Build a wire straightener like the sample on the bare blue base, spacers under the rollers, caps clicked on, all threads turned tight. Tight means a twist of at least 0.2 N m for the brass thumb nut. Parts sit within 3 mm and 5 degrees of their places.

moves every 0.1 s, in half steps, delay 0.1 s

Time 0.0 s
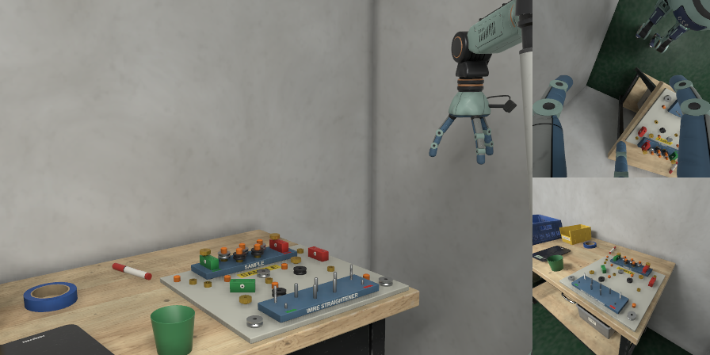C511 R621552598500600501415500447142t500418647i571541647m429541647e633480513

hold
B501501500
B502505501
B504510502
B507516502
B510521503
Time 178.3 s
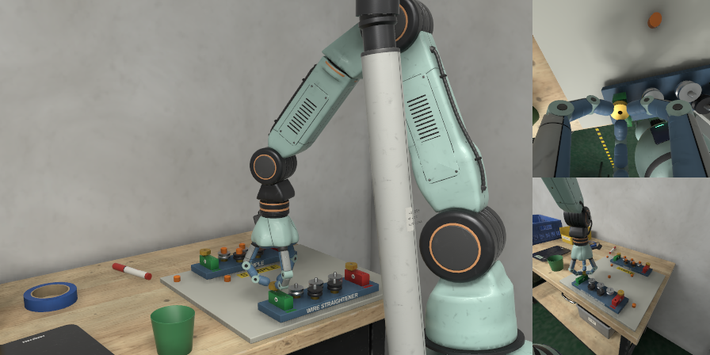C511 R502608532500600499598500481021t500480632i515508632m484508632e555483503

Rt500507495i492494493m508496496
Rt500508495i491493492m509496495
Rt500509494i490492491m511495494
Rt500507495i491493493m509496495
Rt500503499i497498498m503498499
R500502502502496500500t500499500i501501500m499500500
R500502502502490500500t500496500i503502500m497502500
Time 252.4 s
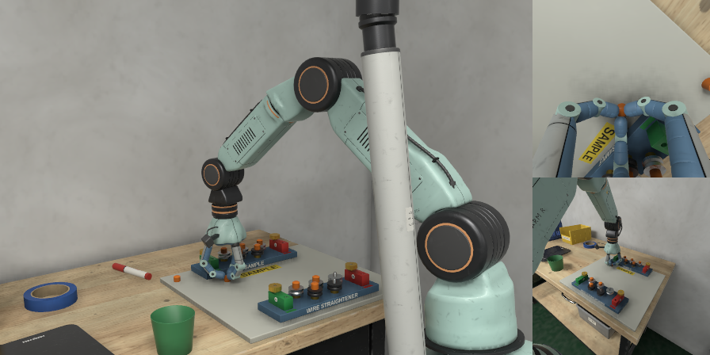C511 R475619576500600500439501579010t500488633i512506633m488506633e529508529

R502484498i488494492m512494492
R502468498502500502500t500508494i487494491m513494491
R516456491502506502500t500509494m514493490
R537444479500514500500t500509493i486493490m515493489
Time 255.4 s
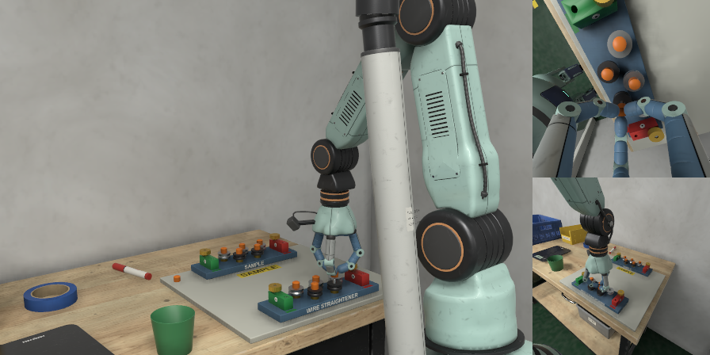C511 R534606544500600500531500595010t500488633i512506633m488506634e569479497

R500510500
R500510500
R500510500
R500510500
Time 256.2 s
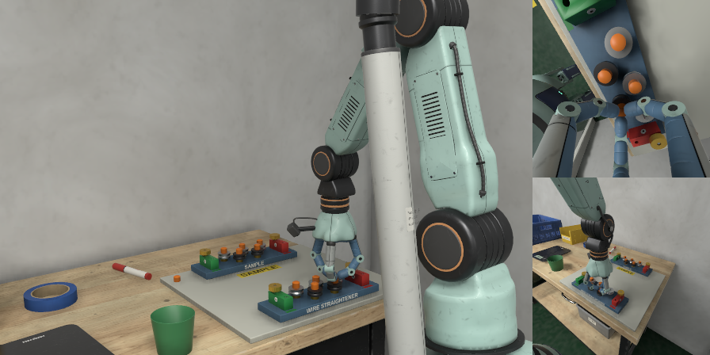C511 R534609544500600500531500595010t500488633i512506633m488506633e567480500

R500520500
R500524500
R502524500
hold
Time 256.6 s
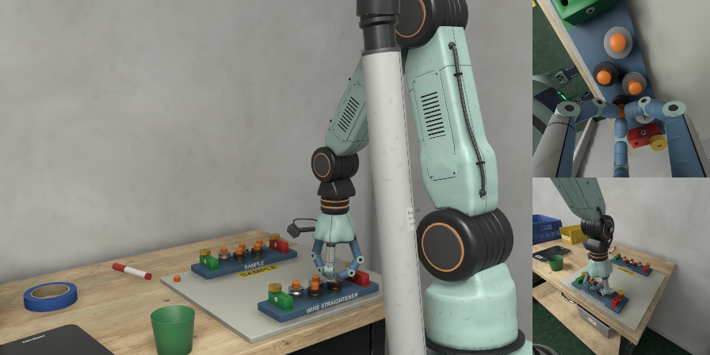C511 R534610544499600501531500595011t500488631i512506632m488506632e567480501

R500520500
R500514500
R500510500
R500506500
R502500500
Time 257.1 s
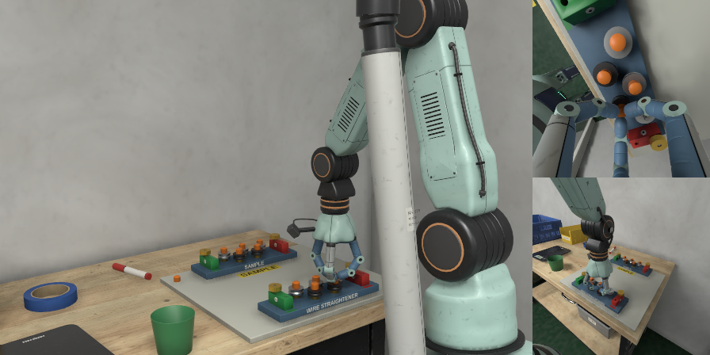C511 R534610544499600500531500595010t500488632i512506632m488506632e567480500

R502496500
R500496500
R500496500
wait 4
R500500500
hold
hold
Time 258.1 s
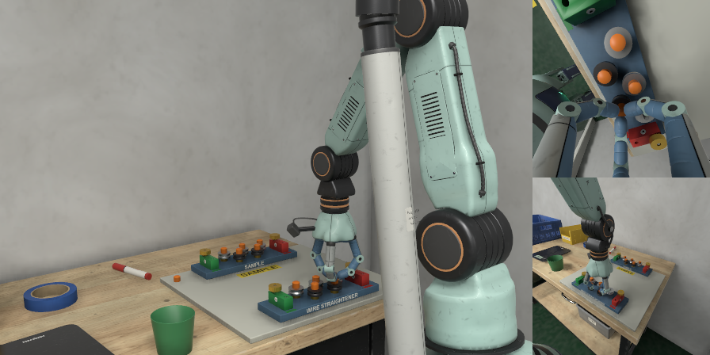C511 R534610544500600500531500595010t500488633i512506633m488506633e567480500

hold
Rt500508495i489494492m512494492
Rt500501499i498499499m502499499
Rt500498500i501501500m499501500
Rt500496500i503502500m496502500
Rt500493500i506504500m494504500
Ri504503500m495503500
Rm498502499
hold
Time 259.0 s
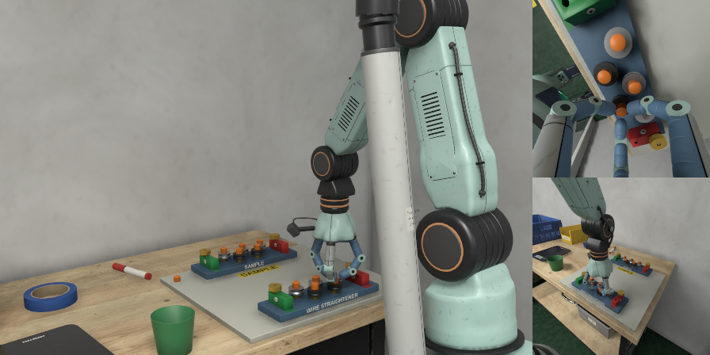C511 R534610544500600500531500595021t500482633i516509633m484509633e567480500

R500494500i500500499
R500482500
R487474505500496500500t500499499i501501499m499501500
R456476518498488500500t500499500
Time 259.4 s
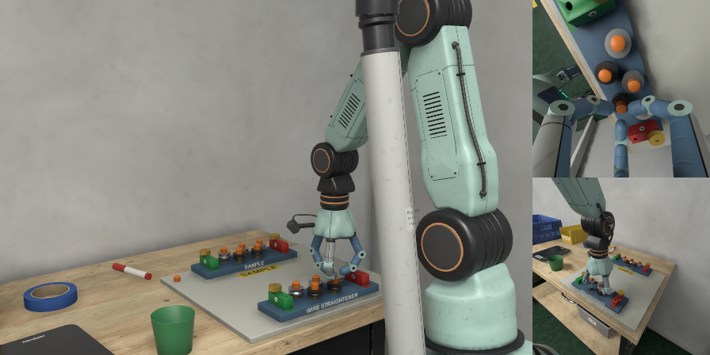C511 R533607544500600500531500595022t500481633i516509633m484510632e568479499

R425486530498480498500t500499500
R407494536500472498500m499500500
R398498539500466500500
R399500537500462502500
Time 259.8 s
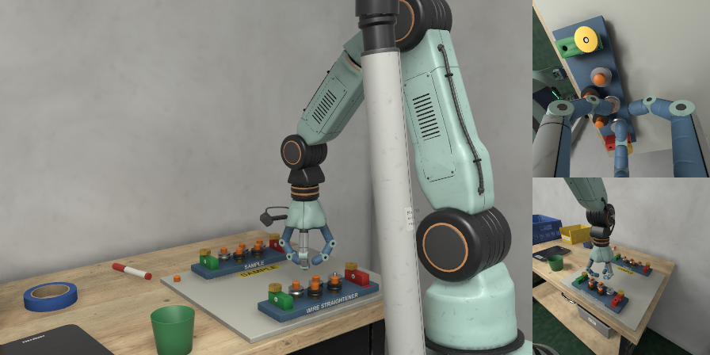C511 R517604550501600500514500599025t500480633i517510632m483510633e562481504

R398502539500462502500
R396502538500462502500
R396502538500464502500
R396502540502464502500
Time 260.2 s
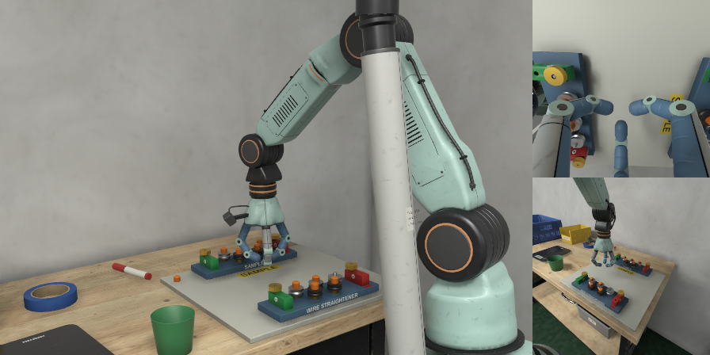C511 R494604558501600499486501599025t500480633i517510632m482510633e548488513

R398502541502462502500
R398504539500462502500
R399506537500464502500
R398510539500464502500
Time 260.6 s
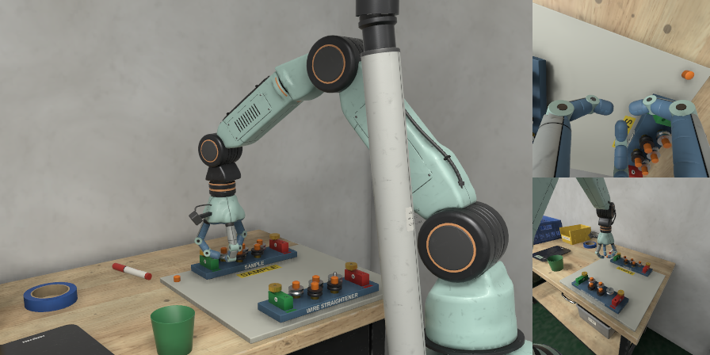C511 R472605567501600499459501591025t500480633i517510632m482510633e534499521

R400516539502462502500
R407522536502462502500
R420528531502466502500
R445532521502474502500
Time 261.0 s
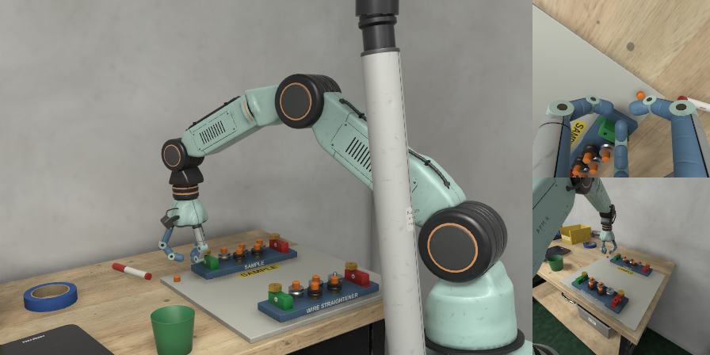C511 R451608575501600499435501576025t500480633i517510632m482510633e519515528

R469530512502482502500
R487520505500490502500
R495512503
hold
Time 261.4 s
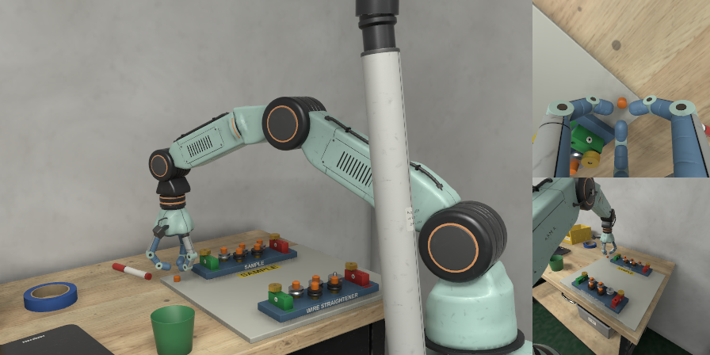C511 R445614577500600499426501568025t500480633i517510632m482510633e513526531

hold
hold
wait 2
R500508500502500498500
R500516502
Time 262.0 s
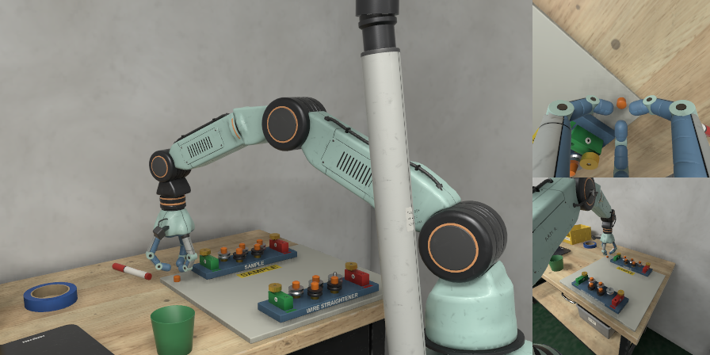C511 R445614577500600499426500568025t500480633i517510632m482510633e513526531

R500520502
R500516502
R500514500
R500512500
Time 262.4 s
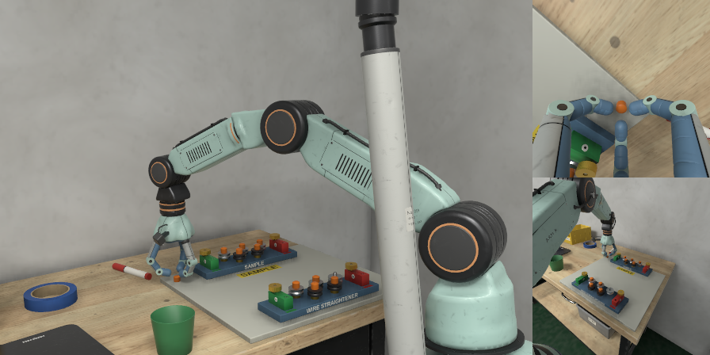C511 R445618578501600500426500568025t500480633i517510632m482510633e512527531

R500508500
R500506500
hold
hold
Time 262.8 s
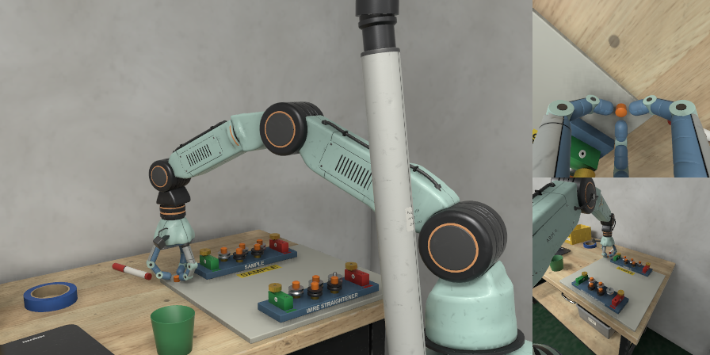C511 R445620578500600500426500568025t500480633i517510632m482510633e512528531

Rt500505500i496498500m504498500
hold
Rt500505500i496498500m504498500
Rt500504500i496497500m504498500
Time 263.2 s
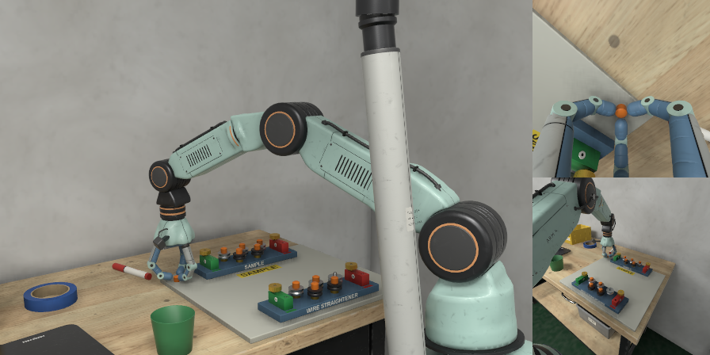C511 R445620578500600500426500568018t500484633i515509632m485509633e512528531

Rt500504500i496497500m504498500
Rt500504500i496497500m504497500
Rt500500499i500500499m501499499
Rt500503497i495497496m505497496
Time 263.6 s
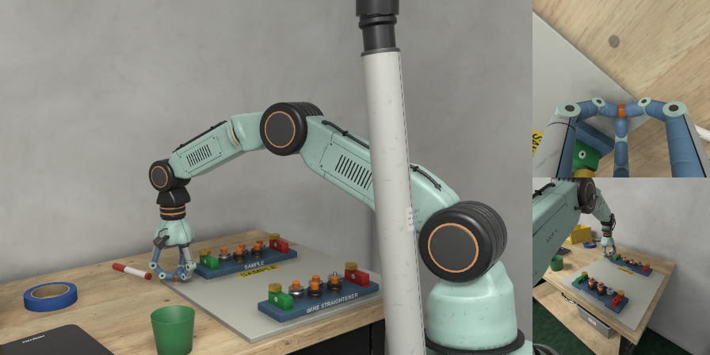C511 R445620578500600500426500568011t500487633i512507633m488507633e512528531

hold
Rt500504498
Ri495497498
hold
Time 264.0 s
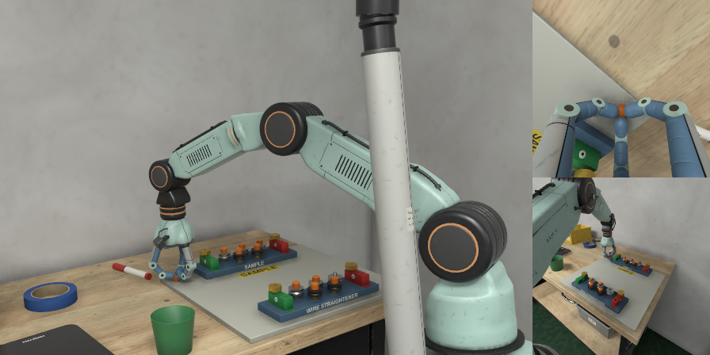C511 R445620578500600500426500568010t500487632i512507632m489507632e512528531

hold
R500488500
R504472499
R526448493
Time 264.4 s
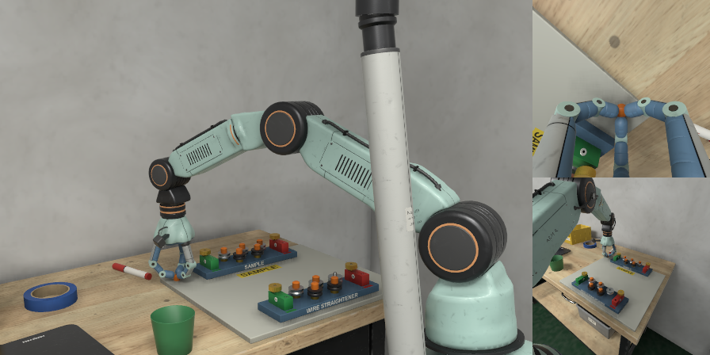C511 R445618578501600500426500568010t500487632i512507633m489507632e512528531

R552436486
R578442479
R595460474498500500500
R601474474
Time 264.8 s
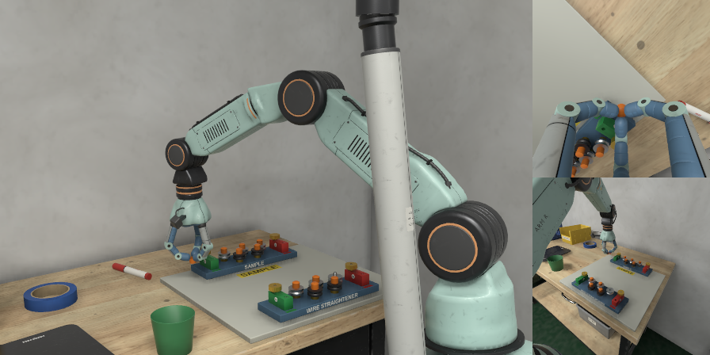C511 R457606574500600501426500568010t500487632i512507633m489507632e521514528

R604484472
R604490472
R606494472
R606496472i495496496m504498498
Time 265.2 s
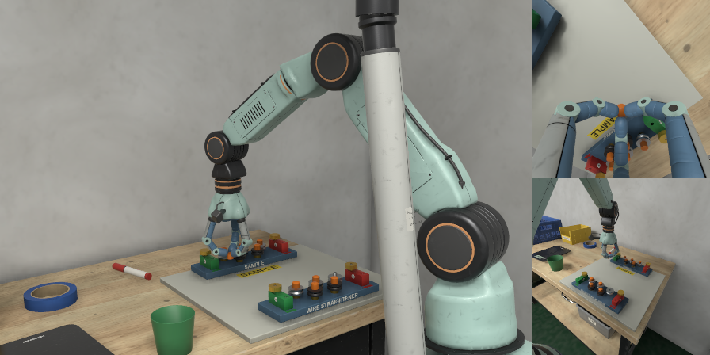C511 R480603568500600500426500568010t500487632i512507633m489507632e536498522

R606498472
R604500472
R604502472
R604502472
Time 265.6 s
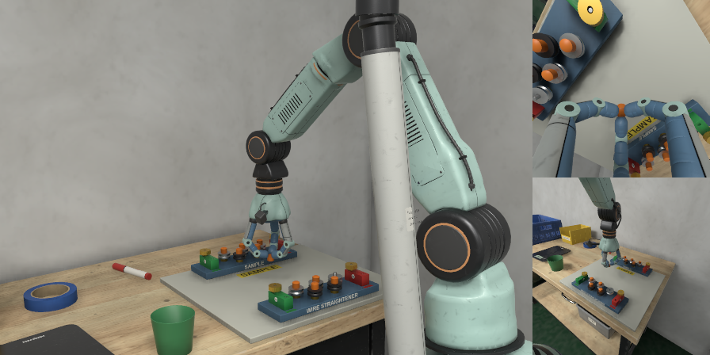C511 R503603562500600500426500568010t500487632i512507633m489506632e550488515

R604502472
R602504472
R593504474
R571506482
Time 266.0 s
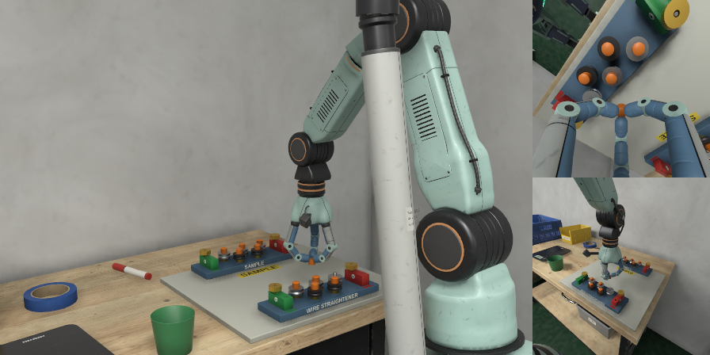C511 R525604556500600500426500568010t500487632i512507633m489506632e562482506

R549506488500502500500
R528506493
R513506496
hold
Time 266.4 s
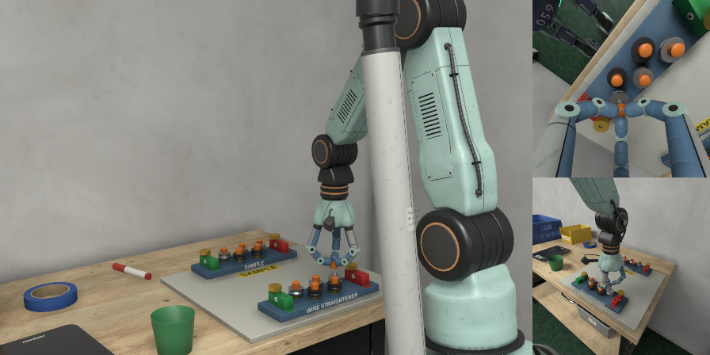C511 R535605554499600500427499568010t500487632i512507633m489506632e567480502

R502502500
hold
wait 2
R500502500
R500506500
